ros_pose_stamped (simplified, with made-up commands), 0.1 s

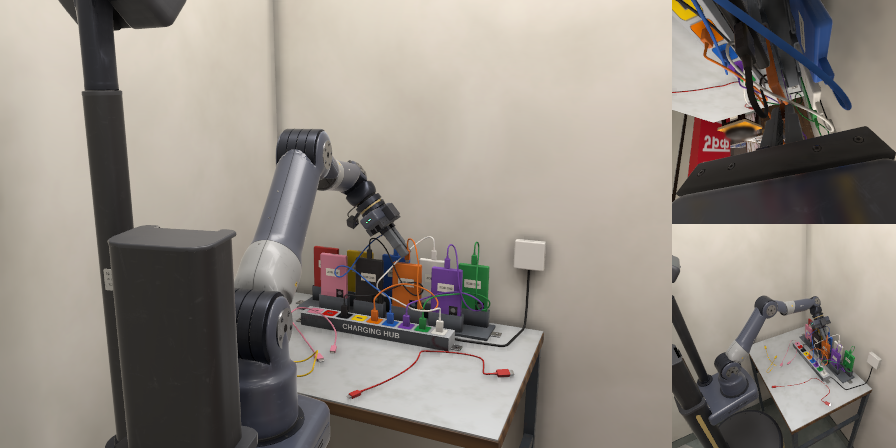R 630 -153 190, -11 -63 -77, 98 -19 1, 7. Base. Camera -804 -391 590, 94 27 -22, 27 -96 -1
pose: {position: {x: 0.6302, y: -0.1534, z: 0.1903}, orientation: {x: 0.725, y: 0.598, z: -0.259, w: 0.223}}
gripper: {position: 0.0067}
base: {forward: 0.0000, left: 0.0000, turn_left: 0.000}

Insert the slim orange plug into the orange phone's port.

pose: {position: {x: 0.6302, y: -0.1528, z: 0.1846}, orientation: {x: 0.725, y: 0.598, z: -0.258, w: 0.223}}
gripper: {position: 0.0000}
base: {forward: -0.0001, left: -0.0001, turn_left: 0.000}
